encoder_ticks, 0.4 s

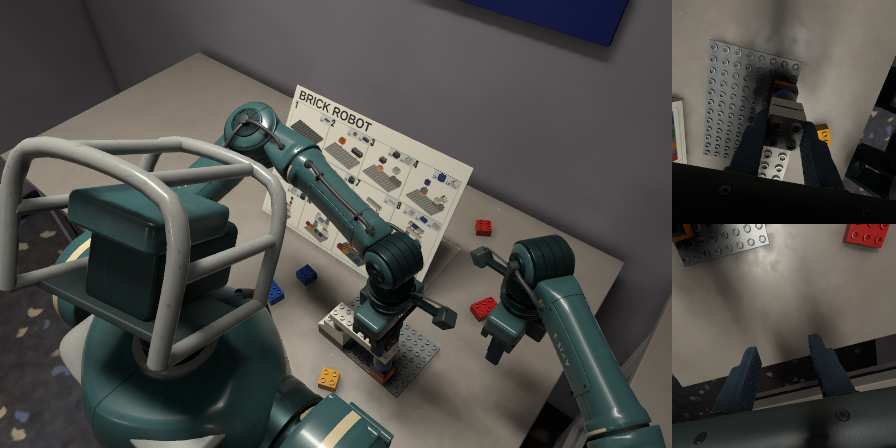R joints 111 65 -92 116 -74 102 -34, 382 -284 145, -1 0 -100, 100 -6 -1, 46. L joints 115 -8 -92 96 115 -82 9, 281 -133 123, -1 -1 -100, -100 5 1, 31. Torso joints 261. Base. Camera -72 -341 856, 50 44 -74, 64 -76 -2
3310,2791,1002,3367,1203,3206,1656,46,3356,1955,1000,3138,3351,1120,2148,31,261,0,0,2048

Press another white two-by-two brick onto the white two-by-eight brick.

3310,2790,1002,3365,1203,3207,1655,46,3346,1954,990,3144,3340,1129,2153,21,260,0,0,2048
